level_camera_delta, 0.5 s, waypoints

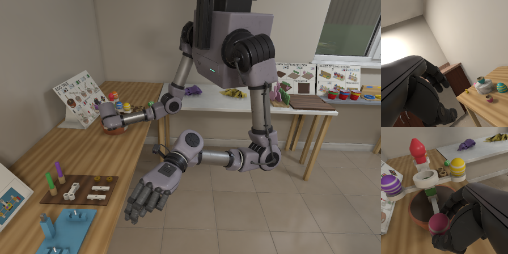R -449 612 1141, -59 74 32, 55 8 83, 37, tips 15 20 124, 23 73 125, 5 72 125, -12 42 59, -27 39 54. L -107 438 364, -38 77 -51, 25 62 74, 41, tips 15 -19 124, 23 -75 126, 5 -74 125, -11 -40 66, -27 -38 59. Base. Camera 733, 2 48 88, 100 -4 0

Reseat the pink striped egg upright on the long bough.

R500500501500500500504t500499500i500502500m500502500r500500500l500500500 L500500500500500500501t500500500i500499500m500499500r500500500l500500500 B500500500
